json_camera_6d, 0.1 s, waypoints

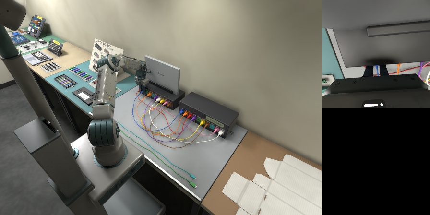R -147 -132 1432, 0 75 66, 76 43 -50, 16. Base. Camera 890, -1 -75 -66
{"arm": {"position": [-0.147, -0.132, 1.432], "rotation": [0.655, -0.500, 0.567, 0.756, 0.429, -0.495], "gripper": 0.016}, "base": [0.000, 0.000, 0.000]}

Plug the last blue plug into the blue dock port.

{"arm": {"position": [-0.148, -0.131, 1.432], "rotation": [0.655, -0.500, 0.567, 0.756, 0.429, -0.495], "gripper": 0.022}, "base": [0.000, 0.000, 0.001]}
